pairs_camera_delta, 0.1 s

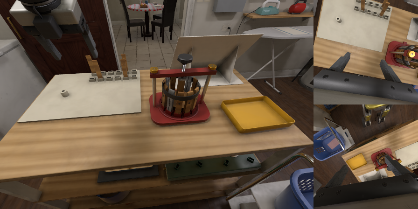R 245 -187 92, 0 72 70, -100 -7 7, 110. L -222 -139 360, -4 45 89, 99 -9 9, 88. Base. Head 5 44. Camera 462, 0 -72 -70

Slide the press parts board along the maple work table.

R: position x=+0 y=+0 z=+0 | L: position x=-38 y=+4 z=+42 rotation rx=+3.7 ry=-2.1 rz=-1.4 grip=-2 | base forward=+0 left=+0 turn_left=+0.0 | head pan=+0.1 tilt=+0.0
